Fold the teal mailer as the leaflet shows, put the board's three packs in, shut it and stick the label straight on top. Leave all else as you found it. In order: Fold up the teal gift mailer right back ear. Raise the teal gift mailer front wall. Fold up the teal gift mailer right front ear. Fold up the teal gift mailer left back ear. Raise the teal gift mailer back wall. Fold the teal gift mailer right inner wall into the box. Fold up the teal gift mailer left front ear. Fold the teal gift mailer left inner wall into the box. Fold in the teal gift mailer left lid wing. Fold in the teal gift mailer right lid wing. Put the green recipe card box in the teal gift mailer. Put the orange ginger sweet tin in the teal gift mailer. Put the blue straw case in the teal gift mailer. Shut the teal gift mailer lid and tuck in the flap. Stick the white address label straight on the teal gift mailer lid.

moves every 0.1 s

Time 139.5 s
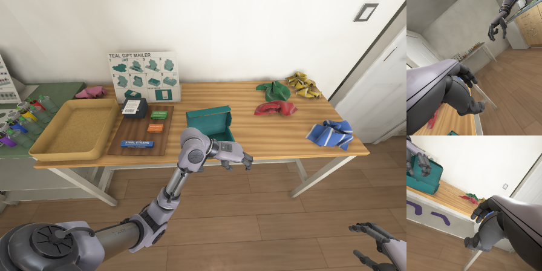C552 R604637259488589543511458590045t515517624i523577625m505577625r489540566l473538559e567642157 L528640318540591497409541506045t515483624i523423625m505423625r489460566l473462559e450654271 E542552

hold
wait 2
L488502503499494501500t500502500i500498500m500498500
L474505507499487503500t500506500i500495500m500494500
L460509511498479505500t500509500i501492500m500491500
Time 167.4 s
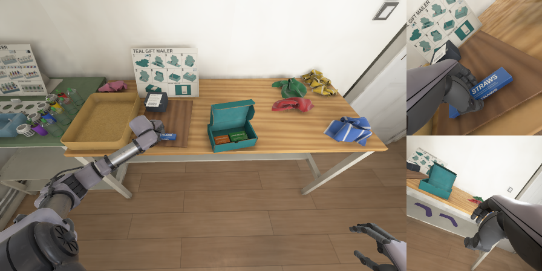C552 R604637259488589543511458590045t515517624i523577625m505577625r489540566l473538559e567642157 L435673382500600500495500400032t515478625i522431626m505431626r489460566l473462560e385628291 E542552

Lt500498500i500501500m500501500
Lt500493499i500503499m500502499r500500499l500500499
Lt501487497i500505498m500504498r500500497l500500497
Lt501484496i499507498m500507497
L500499500r500500497
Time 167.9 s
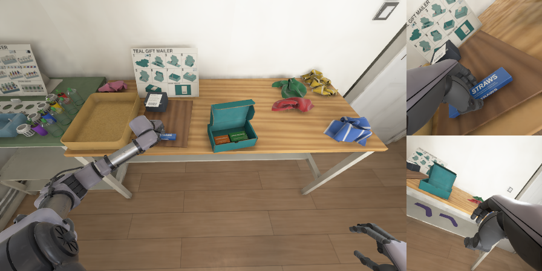C552 R604637259488589543511458590045t515517624i523577625m505577625r489540566l473538559e567642157 L435673382500600500495500400029t515476624i522432625m505432625r489460563l473462557e385628291 E542552

L500496500t501485496i499509498m500508497r500500497l500500498
L500491500l500500498
L501487500r500500497l500500498
L507481498500499501500r500499497l500500498
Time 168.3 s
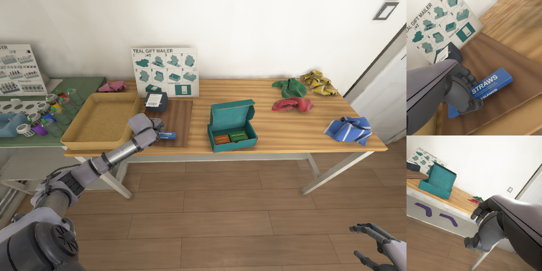C552 R604637259488589543511458590045t515517624i523577625m505577625r489540566l473538559e567642157 L435669382500600500495500400029t515477624i522433625m505433625r489460560l473462555e383626292 E542552

L515478494
L532479487501498501500r500499497l500499498
L546483481501497502500
L556484477500497503500
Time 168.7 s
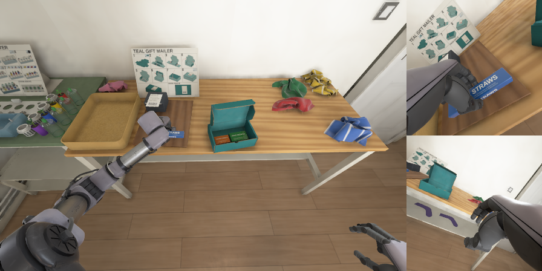C552 R604637259488589543511458590045t515517624i523577625m505577625r489540566l473538559e567642157 L451660376498600501499501400029t515477624i522433625m505433625r488458557l473461553e396635291 E542552

L558484476500496503500r500499499l500499498
L556484477501496503500
L556484476501497503500
L557486478500497503500
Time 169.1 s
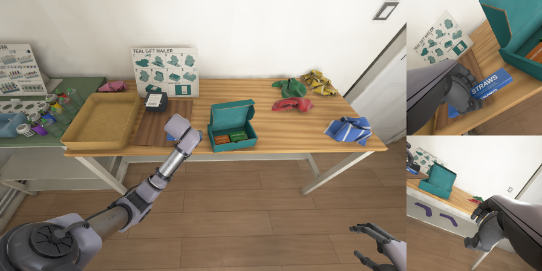C552 R604637259488589543511458590045t515517624i523577625m505577625r489540566l473538559e567642157 L474653366494600502504502400029t515477624i522433625m505433625r488458556l472461551e435649285 E542552

L559488481499497502500
L560491485498499501500
L559494489498499500500
L559497496499498499500
